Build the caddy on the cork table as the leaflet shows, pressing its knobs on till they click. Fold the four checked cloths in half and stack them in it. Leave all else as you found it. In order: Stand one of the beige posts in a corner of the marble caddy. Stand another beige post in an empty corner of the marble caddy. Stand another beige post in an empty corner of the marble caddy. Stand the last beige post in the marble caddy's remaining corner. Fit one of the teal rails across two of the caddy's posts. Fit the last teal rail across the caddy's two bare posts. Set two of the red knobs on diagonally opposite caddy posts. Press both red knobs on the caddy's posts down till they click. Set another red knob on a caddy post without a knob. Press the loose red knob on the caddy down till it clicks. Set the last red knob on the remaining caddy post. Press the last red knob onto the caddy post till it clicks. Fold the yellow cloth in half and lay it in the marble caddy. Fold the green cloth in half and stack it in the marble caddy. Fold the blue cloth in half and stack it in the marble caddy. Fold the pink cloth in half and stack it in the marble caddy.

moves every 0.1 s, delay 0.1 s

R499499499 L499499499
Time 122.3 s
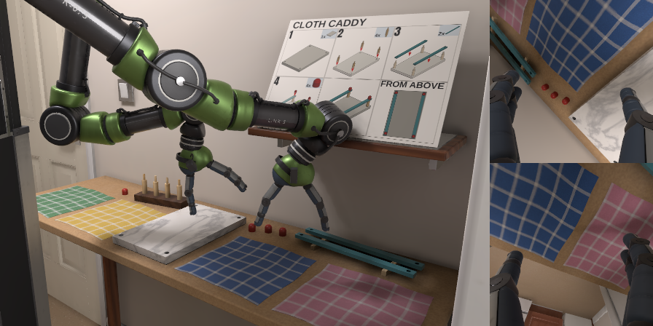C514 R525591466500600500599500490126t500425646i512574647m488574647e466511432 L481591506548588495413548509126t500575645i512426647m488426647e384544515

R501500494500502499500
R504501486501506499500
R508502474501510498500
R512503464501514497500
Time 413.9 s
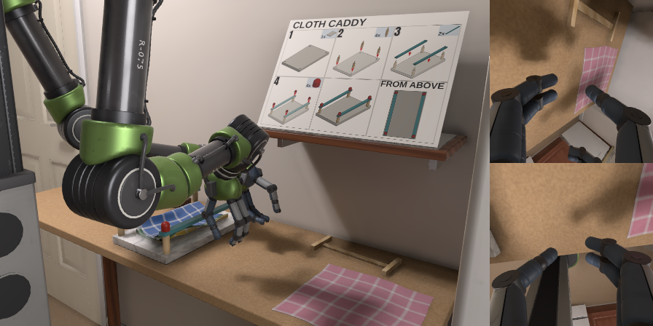C514 R489599466507600495580492440036t500473645i512526647m488526647e452546385 L515600501556572459558431457036t500527646i512474646m488474646e405542488

B500489500
B499477499
B498466499
B498456499
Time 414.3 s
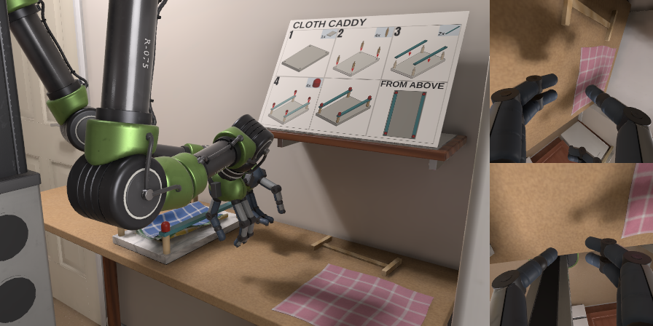C514 R493599463507600495580491440036t500473645i512526647m488526647e456546382 L519599498556571458557430457036t500527646i512474646m488474646e409542485

B497448499
B497442498
B497439498
B497439498
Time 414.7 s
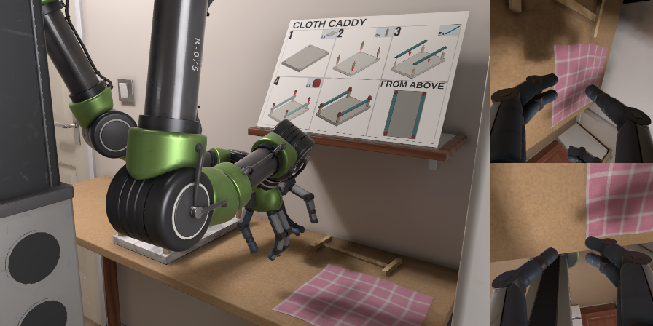C514 R512599447507600495579492440036t500473645i512526647m488526647e472546369 L538599482556572458557431457036t500527646i512474646m488474646e425542472

B497442499
B498447499
B498454498
B498463498
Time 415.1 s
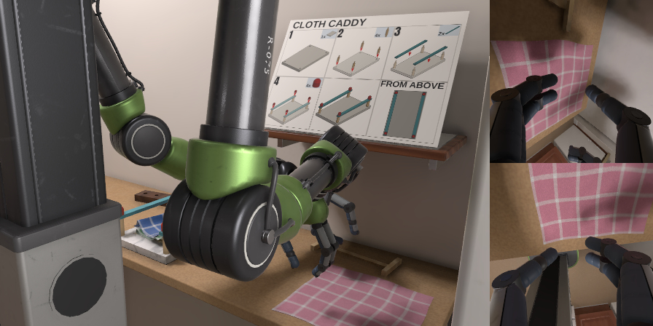C514 R531599431507600495579492440036t500473645i512526647m488526647e492546353 L557600466555572458557431456036t500527646i512474646m488474646e445542456

B499474499
B500486500
hold
hold
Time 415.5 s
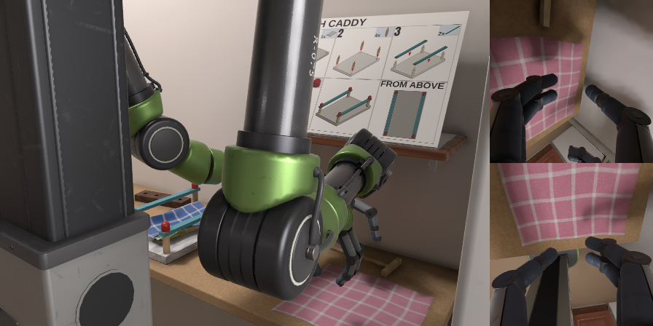C514 R539599424507600495579492439036t500473645i512526647m488526647e501546345 L565600460555572458557431456036t500527646i512474646m488474646e454542448

hold
hold
hold
hold
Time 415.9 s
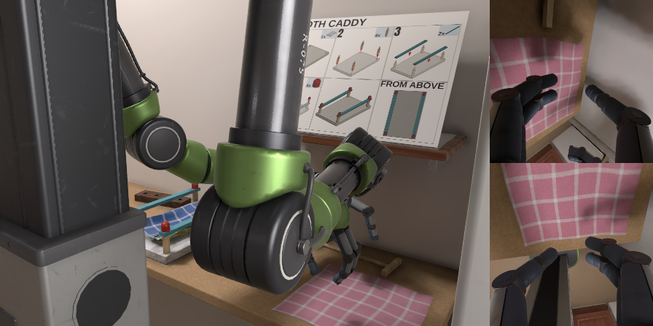C514 R538599425507600495579491439036t500473645i512526647m488526647e501546345 L564599461555572458557430456036t500527646i512474646m488474646e454542449

hold
hold
hold
hold
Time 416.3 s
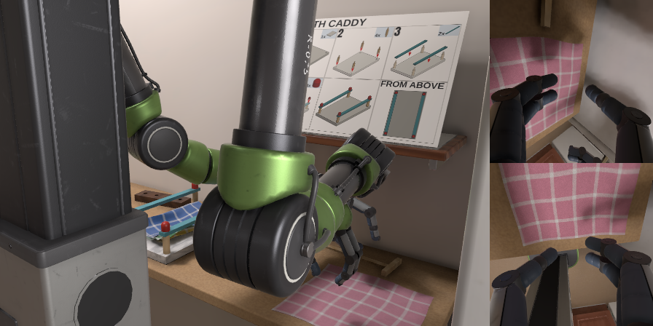C514 R538599425507600495579492439036t500473645i512526647m488526647e501546345 L565600460555572458557431456036t500527646i512474646m488474646e455542448

R499505500e500505501 L499504499e501505500
R499513499e500514501 L499513499e501513500
R500522499e500522500 L499522499e501521501
R499527499e500526500 L499528500e502525501
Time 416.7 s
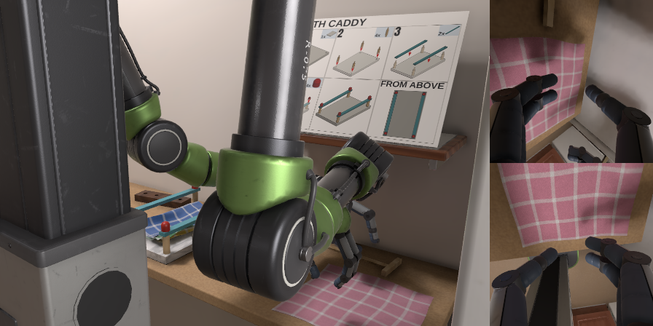C514 R538602425507600495579492439036t500473645i512526647m488526647e501547345 L564602460555572458557431456036t500527646i512474646m488474646e455543448

R499528500e500527500 L500528500e501526501
R499524500e500527501 L499523500e500527500
R499515500e500519501 L499515499e499519499
hold
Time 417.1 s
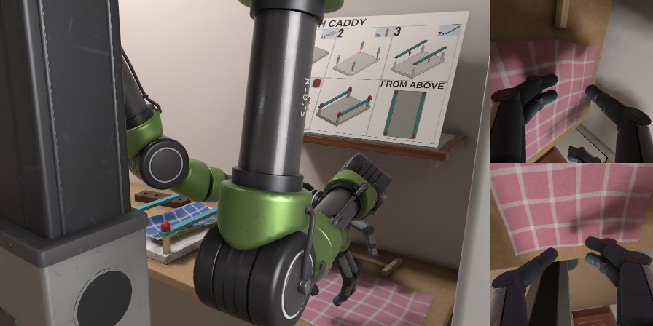C514 R538611425507600495579492439036t500473645i512526647m488526647e501556345 L565611460555572458557431456036t500527646i512474646m488474646e455552449

R499501499 L499501499
hold
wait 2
R501501499 L502500500502500502500
R502502499501500501500 L504501501504500505500
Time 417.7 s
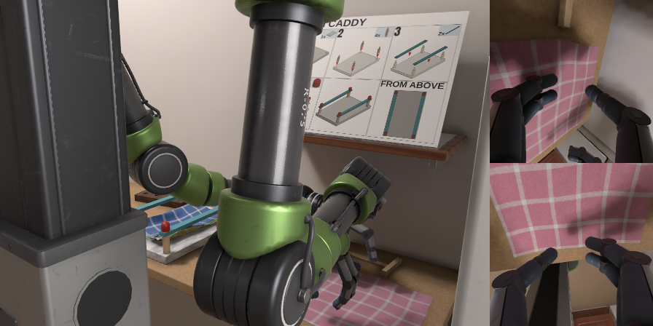C514 R538612425507600495579492439036t500473645i512526647m488526647e501558345 L564612460555572458557431456036t500527646i512474646m488474646e455554448

R503504499 L507502501506500508500
R503505499501499502500 L509503502507499510500
R504505499502499502500 L511504502509499512500
R505506498502499503500 L513505502510499513500
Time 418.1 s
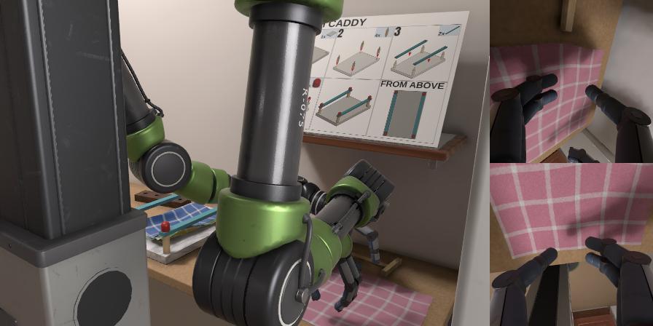C514 R539613425506600496579493440036t500473645i512526647m488526647e500559346 L566613461550578462562438453036t500527646i512474646m488474646e457553449

R505507498 L512506502511500515500
R505509498502500502500 L512507502512500516500
R504509499502500502500 L511507502512500516500
R504510499502500502500 L510508502512500516500
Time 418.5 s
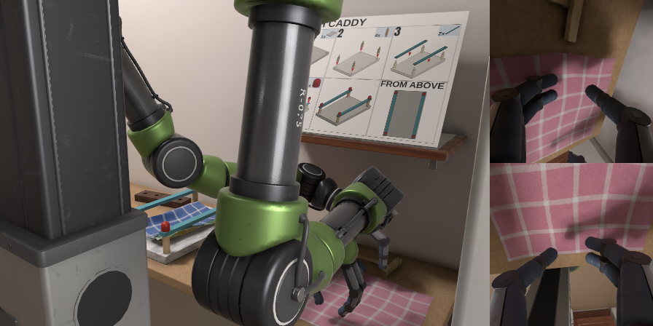C514 R541615424503600498580497440036t500473645i512526647m488526647e500559347 L570616462536589472571454447036t500527646i512474646m488474646e463551449

R503509499 L508508501512500515500
R502509499501500501500 L506507501511500514500
R501508499 L504506500510500512500
R500507499 L502506499509500511500
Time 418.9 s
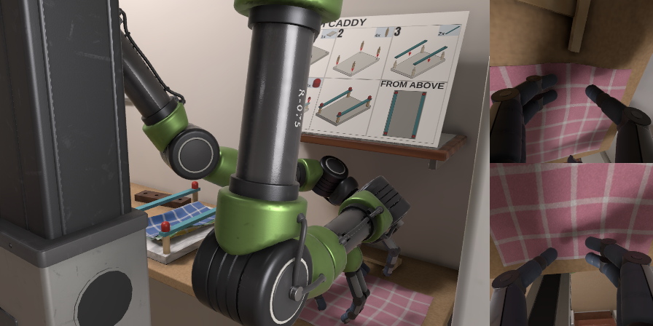C514 R542619424501600500580499440036t500473645i512526647m488526647e500559348 L573619463520597485577475442036t500527646i512474646m488474646e471546449

R499506499 L500505499507500509500
R499505499 L500504499506500508500
R499504499 L499503500505499506500
R499503500 L499503500505500505500
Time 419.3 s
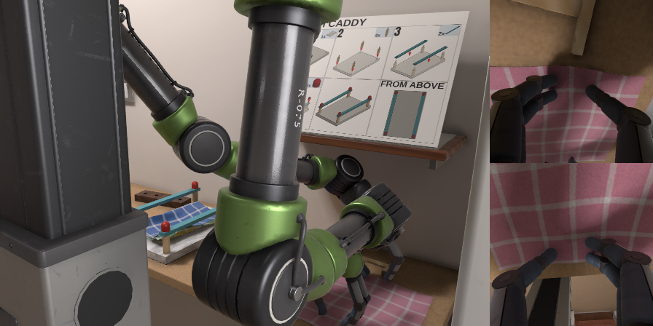C514 R542621424500600500580500440036t500473645i512526647m488526647e500559348 L574621463508599493579489440036t500527646i512474646m488474646e477543449

R499503500 L499503499504500504500
R499503500 L499503499503500504500
R499504500 L499504499502500503500
R499505500 L499504499502500503500
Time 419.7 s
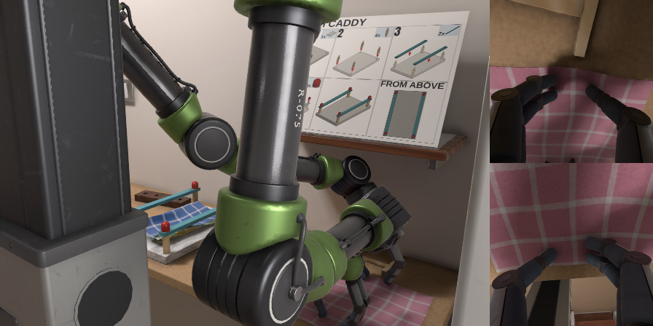C514 R543622424500600500580500440036t500473645i512526647m488526647e500559348 L574622463503600498580497440036t500527646i512474646m488474646e480541448

hold
hold
hold
hold
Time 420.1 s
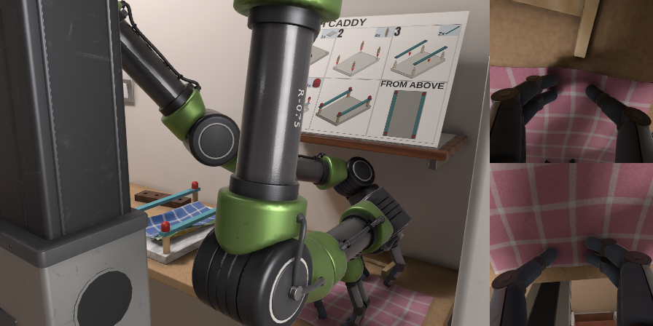C514 R543623424500600500580500440036t500473645i512526647m488526646e500559349 L574623463500600500580500440036t500528645i512474646m488474646e482540448

Rt500504500i500495500m500495500 Lt500495500i500504500m500504500
hold
Lt500495500
Rt500504500i500494500m500495500 Lt500495500i500504500m500504500
Rt500504500m500495500 Lt500495500m500504500
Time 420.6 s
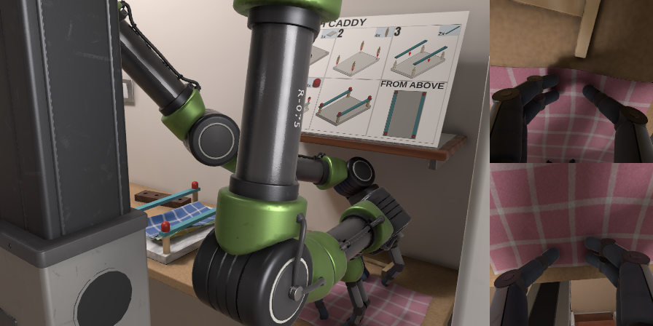C514 R543623424501600500580499440032t500476645i512525647m488525647e500559349 L574623463500600500580500440030t500523645i512475646m488477646e482540448

Rt500504500i500497500m500495500 Lt500495500i500505500m500504500
R498503500t500505500i500499499m500494499 Lt500495500m500504500
Rt500505500m500499499 Lt500495500i500501500m500504500
Lt500495500m500504500
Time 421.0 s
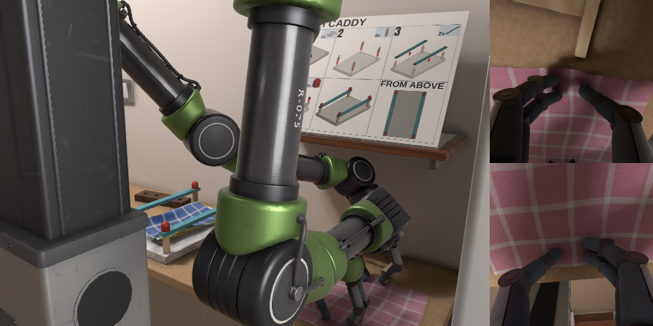C514 R543623424501600500580499440027t500480645i512525647m488524647e500559349 L574623463500600501580501440022t500518645i512475647m488482646e482540448

Rt500505500m500499500 Lt500495500m500504500
Rt500505500m500499500 Lt500495500m500504500
Rt500502499i500498500m500498500 Lt500495500m500504500
Rt500508496i500493498m500492498 Lt500495500m500505500
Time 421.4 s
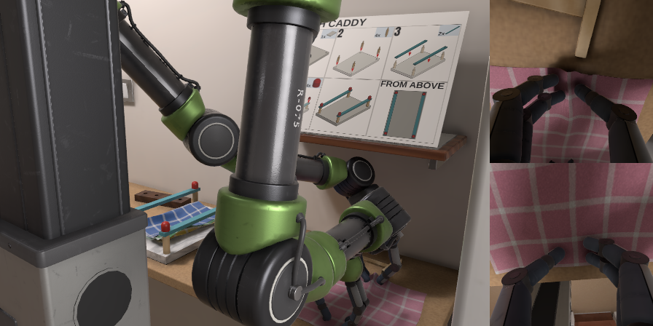C514 R542623424500600500580500440025t500483646i512524646m488526647e500559349 L574623463500600500580500440015t500512646i512475646m488485646e482540448

Rt500514494i500488497m500487497 Lt500494500
Rt500515494i500488497m500486497 Lt500494500m500501500
Rt500509496i500492498m500487497 Lt500494499
Rt500493505i500503503m500503502 L499502499i500502500m500504499
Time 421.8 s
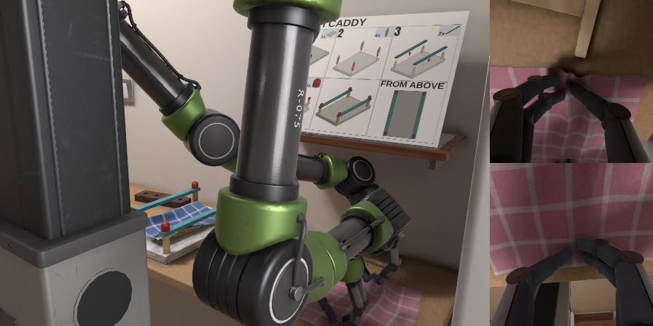C514 R543623424501600500580499440006t500495641i512514644m488521645e500559349 L574623463500600500580501440010t500507646i512476647m488485647e482540448

Rt500493506i500501503m500507502 Lt500491495i500507498m500510497
Rt500495505 Lt500487492i500512497m500514495
Rt500501502i500498502 Lt500486491i500513496m500515494
Rt500502501i500497501 Lt500488493m500513495
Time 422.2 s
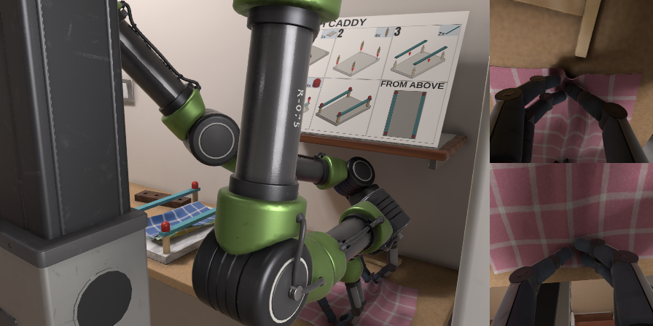C514 R542623424501600500580499440006t500493644i512513646m488519645e500559349 L573623463500600500580500440001t500502644i512480645m488487646e482540448

Rt500503501i500496500
Rt500504500i500495500 Li500504499
Rt500501500i500494500
Rt500499500i500494500
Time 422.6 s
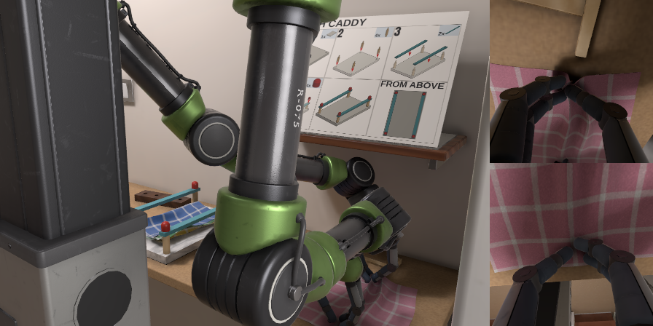C514 R542623424500600500580500440006t500494646i512510647m488523646e500559349 L573623463500600500580500440000t500500643i512485644m488488646e482540448

Ri500494500
Rt500504499i500497499m500498500
Rt500510495i500493496m500494498
Rt500516492i500489494m500489497
